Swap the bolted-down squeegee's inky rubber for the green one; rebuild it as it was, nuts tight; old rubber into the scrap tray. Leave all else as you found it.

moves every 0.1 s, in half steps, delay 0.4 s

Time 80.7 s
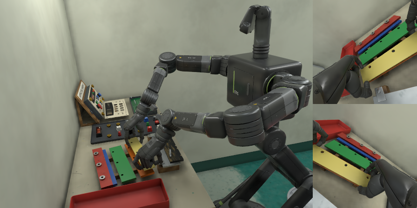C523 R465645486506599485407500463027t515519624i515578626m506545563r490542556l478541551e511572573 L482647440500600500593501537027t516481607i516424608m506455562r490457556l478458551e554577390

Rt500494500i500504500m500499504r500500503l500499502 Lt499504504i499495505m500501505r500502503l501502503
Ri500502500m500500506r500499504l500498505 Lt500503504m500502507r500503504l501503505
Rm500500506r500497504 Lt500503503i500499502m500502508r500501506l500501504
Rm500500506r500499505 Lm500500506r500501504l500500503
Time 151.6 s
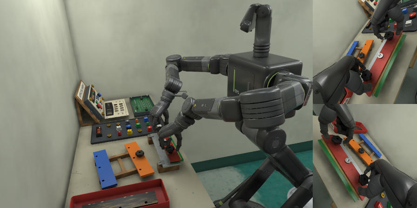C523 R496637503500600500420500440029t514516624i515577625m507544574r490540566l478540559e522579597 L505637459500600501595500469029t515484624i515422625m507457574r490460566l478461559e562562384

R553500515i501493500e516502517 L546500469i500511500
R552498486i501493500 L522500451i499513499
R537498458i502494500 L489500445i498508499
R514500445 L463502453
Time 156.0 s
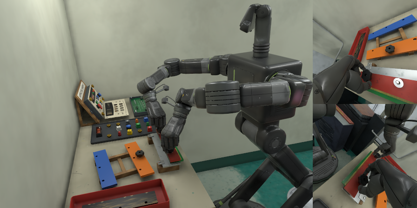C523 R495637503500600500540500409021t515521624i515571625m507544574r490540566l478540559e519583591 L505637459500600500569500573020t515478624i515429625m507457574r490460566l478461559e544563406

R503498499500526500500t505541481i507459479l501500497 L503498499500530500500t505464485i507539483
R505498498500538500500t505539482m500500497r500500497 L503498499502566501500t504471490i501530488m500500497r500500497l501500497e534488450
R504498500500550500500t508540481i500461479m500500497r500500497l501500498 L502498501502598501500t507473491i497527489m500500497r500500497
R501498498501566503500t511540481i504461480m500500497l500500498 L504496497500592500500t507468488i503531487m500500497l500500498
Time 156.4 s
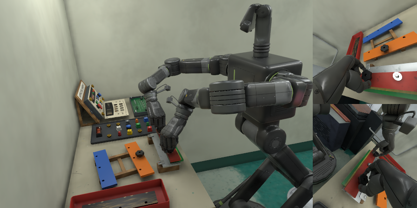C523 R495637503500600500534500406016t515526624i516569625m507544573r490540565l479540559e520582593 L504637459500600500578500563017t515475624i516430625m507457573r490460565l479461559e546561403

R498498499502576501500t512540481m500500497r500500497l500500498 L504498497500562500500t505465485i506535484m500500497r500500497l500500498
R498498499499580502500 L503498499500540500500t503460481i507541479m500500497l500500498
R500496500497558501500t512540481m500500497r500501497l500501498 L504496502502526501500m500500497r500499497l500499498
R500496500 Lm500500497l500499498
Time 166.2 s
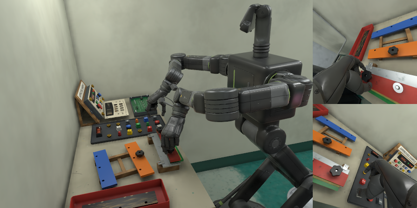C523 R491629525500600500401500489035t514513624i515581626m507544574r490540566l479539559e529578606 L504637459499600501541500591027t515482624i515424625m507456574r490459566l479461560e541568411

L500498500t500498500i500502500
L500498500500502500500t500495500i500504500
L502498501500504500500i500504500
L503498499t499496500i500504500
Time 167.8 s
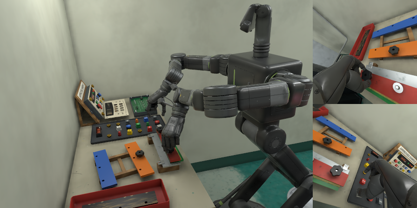C523 R491628525500600500401500489035t514513624i515581626m507544574r490540566l479539559e529578606 L505637459500600500560500580015t515474624i516431625m507456570r490460562l479460556e542566409

L501496498500558500500
hold
Lt501460481m500499498r500499499l500499499
L502496501502500501500
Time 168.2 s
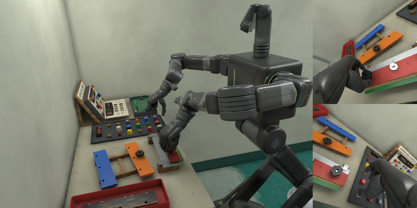C523 R491628525500600500401500489035t514513624i515581626m507544574r490540566l479539559e529578606 L505637459500600500595500531015t517474624i515431625m507456566r491460559l479460553e550563397

hold
Lt500460481r500499499
L502496501500514500500
L502496501500538500500
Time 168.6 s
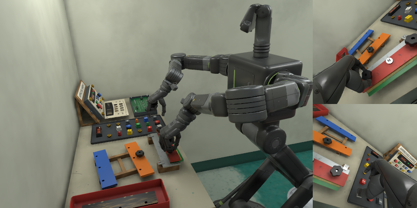C523 R491628525500600500401500489035t514513624i515581626m507544574r490540566l479539559e529578606 L505637459501600500599499514015t518474624i515431625m507456563r490458557l478459552e554562391

L502496501500558500500e532490467
L503496499502566501500
L502496501501554503500
R502494501500500500500 L500496500501530503500
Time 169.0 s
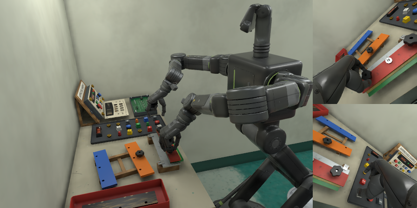C523 R491628525500600500401500489035t514513624i515581626m507544574r490540566l479539559e529578606 L505637459501600500600499508015t517474624i515431625m507455563r490458556l478458551e555562391

hold
R502498501 L502496501
hold
L502496501500502500500
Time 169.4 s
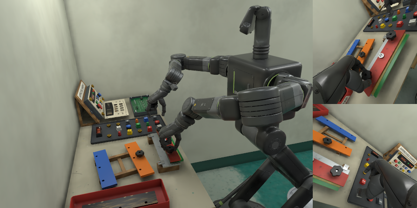C523 R491628525500600500401500489035t514513624i515581626m507544574r490540566l479539559e529579606 L504637459500600500596500470015t517473624i515431625m507455563r490458556l478458551e561561385

L502496501500518500500
L502496501500534500500
L502496501500544500500t500460481i508542479
L502496501500544500500
L502496501500530500500
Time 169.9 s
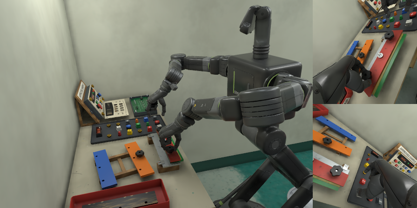C523 R491628525500600500401500489035t514513624i515581626m507544574r490540566l479539559e529579606 L504637459500600500595500468015t517473624i515431625m507455563r490458556l478458551e562561384

hold
hold
hold
L503496499500524500500
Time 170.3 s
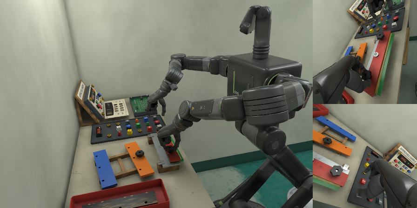C523 R491628525500600500401500489035t514513624i515581626m507544574r490540566l479539559e529579606 L504637459500600500584500446015t517473624i515431625m507455563r490458556l478458551e563560383

L502496501500548500500
L500496500502562501500e502524492
R503498499 L500496500502562501500t499461482
L502496501502548501500
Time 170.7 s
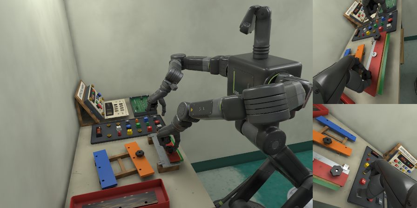C523 R491628525500600500401500489035t514513624i515581626m507544574r490540566l479539559e529579606 L504637459500600500581500441015t517473624i515431625m507455563r490458556l478458551e564559383

L504496502502528501500
hold
Lt496461482
hold
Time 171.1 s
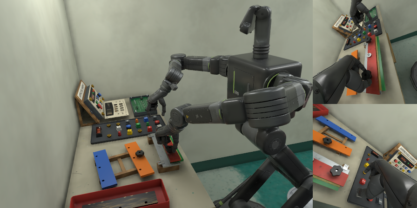C523 R491628525500600500401500489035t514513624i515581626m507544574r490540566l479539559e529579606 L504637459500600500557500418014t518473624i515431625m507455563r490458556l478458551e564563382

L502496501500506500500
L502496501498520499500
L502496501498536499500
L502496501500546500500
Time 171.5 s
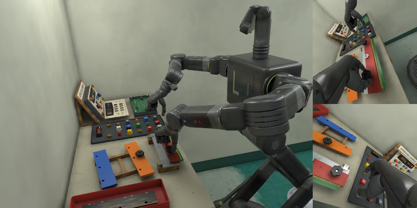C523 R491628525500600500401500489035t514513624i515581626m507544574r490540566l479539559e529579606 L504637459500600501547500412014t519473624i515431625m507455563r490458556l478458551e564566381

L502496501502546501500t495461482
L502496501502532501500
hold
Lt493462482i508543478
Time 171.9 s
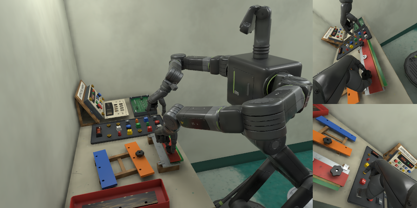C523 R491628525500600500401500489035t514513624i515581626m507544574r490540566l479539559e529579606 L504637459501600500534500406014t519472624i515431625m507455563r490458556l478458551e563569382

L504496502
hold
L504496502499512502500
L502496501499530502500
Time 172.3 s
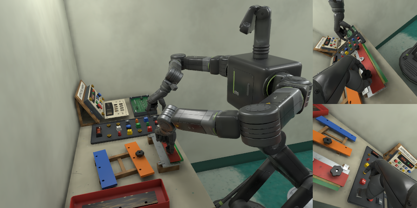C523 R491628525500600500401500489035t514513624i515581626m507544574r490540566l479539559e529579606 L504637459500600501518501402014t519472624i515431625m507455563r490458556l478458551e561573383

L502496501498544499500t492462482
L502496501500550500500
L504496502500540500500e478508522
hold
hold
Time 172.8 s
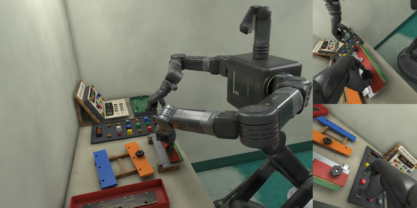C523 R491628525500600500401500489035t514513624i515581626m507544574r490540566l479539559e529579606 L504637459500600500507500400014t519472624i515431625m507455563r490458556l478458551e560574383

Lt490462481
hold
Rt501503500i500498500 L502496501t492472489i506532487
Rt501507499i500493499m500500499r500500499 L502496501500506500500t497492498i502510498
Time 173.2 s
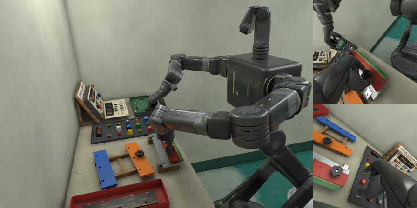C523 R491628525500600500401500489035t514513624i515581626m507544574r490540566l479539559e529579606 L504637459500600500487500401014t519472624i514431625m507455563r490458556l478458551e557576387

R502498501500502500500t500502500i499498500m499500500r499500500 Lt500501500i500499500
Rt500508499i500492499m500500499r500500499 L503498499500506500500t499501500i500498500
R503498499500502500500t500498500i500502500m500500501r500500501 L503498499t498501500i500498500
R503496499500502500500 L503498499500504500500t499501500i500498500
R500492504 L500490500500498500500t498507499i500494500m500501502r500501502l500501501
R491480522500498500500 L493470501500480500500t496512499i500491500m500501506r500501504
